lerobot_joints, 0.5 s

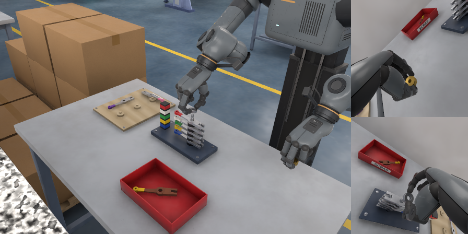R joints 40 18 -45 98 10 -92 60, 605 -9 141, -1 0 -100, 100 -8 -1, 10, tips 17 27 108, 25 62 109, 6 44 64, -13 42 57. L joints 78 95 -122 131 9 -36 99, 475 279 76, 1 0 -100, -100 4 -1, 21, tips 17 -27 123, 25 -65 125, 6 -64 125, -14 -42 56. Torso joints 691. Base. Camera 1130 561 619, -53 -65 -55, -78 62 2
{"right_j1.pos": 40.3, "right_j2.pos": 17.6, "right_j3.pos": -45.1, "right_j4.pos": 97.9, "right_j5.pos": 10.2, "right_j6.pos": -91.7, "right_j7.pos": 60.5, "right_grip.pos": 10, "right_thumb_x.pos": 16.8, "right_thumb_y.pos": 26.9, "right_thumb_z.pos": 108.3, "right_index_x.pos": 25.3, "right_index_y.pos": 62.0, "right_index_z.pos": 109.4, "right_middle_x.pos": 5.6, "right_middle_y.pos": 44.2, "right_middle_z.pos": 63.9, "right_ring_x.pos": -13.5, "right_ring_y.pos": 41.8, "right_ring_z.pos": 57.0, "left_j1.pos": 77.7, "left_j2.pos": 95.2, "left_j3.pos": -121.9, "left_j4.pos": 131.0, "left_j5.pos": 9.2, "left_j6.pos": -35.6, "left_j7.pos": 99.5, "left_grip.pos": 22, "left_thumb_x.pos": 16.7, "left_thumb_y.pos": -27.0, "left_thumb_z.pos": 123.2, "left_index_x.pos": 25.2, "left_index_y.pos": -65.3, "left_index_z.pos": 124.8, "left_middle_x.pos": 5.6, "left_middle_y.pos": -64.1, "left_middle_z.pos": 124.7, "left_ring_x.pos": -13.5, "left_ring_y.pos": -42.4, "left_ring_z.pos": 56.2, "t1.pos": 690.9, "forward.pos": 0.0, "left.pos": 0.0, "turn_left.pos": 0.0}

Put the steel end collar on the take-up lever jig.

{"right_j1.pos": 39.1, "right_j2.pos": 17.4, "right_j3.pos": -46.3, "right_j4.pos": 96.2, "right_j5.pos": 9.0, "right_j6.pos": -89.2, "right_j7.pos": 61.2, "right_grip.pos": 0, "right_thumb_x.pos": 19.2, "right_thumb_y.pos": 36.1, "right_thumb_z.pos": 104.1, "right_index_x.pos": 24.4, "right_index_y.pos": 51.7, "right_index_z.pos": 104.5, "right_middle_x.pos": 5.6, "right_middle_y.pos": 44.3, "right_middle_z.pos": 63.8, "right_ring_x.pos": -13.3, "right_ring_y.pos": 41.6, "right_ring_z.pos": 57.6, "left_j1.pos": 77.7, "left_j2.pos": 95.2, "left_j3.pos": -121.9, "left_j4.pos": 131.0, "left_j5.pos": 9.2, "left_j6.pos": -35.6, "left_j7.pos": 99.4, "left_grip.pos": 7, "left_thumb_x.pos": 17.7, "left_thumb_y.pos": -42.7, "left_thumb_z.pos": 118.4, "left_index_x.pos": 25.1, "left_index_y.pos": -56.9, "left_index_z.pos": 122.7, "left_middle_x.pos": 4.6, "left_middle_y.pos": -56.0, "left_middle_z.pos": 121.6, "left_ring_x.pos": -13.4, "left_ring_y.pos": -42.1, "left_ring_z.pos": 56.5, "t1.pos": 690.9, "forward.pos": 0.0, "left.pos": 0.0, "turn_left.pos": 0.0}
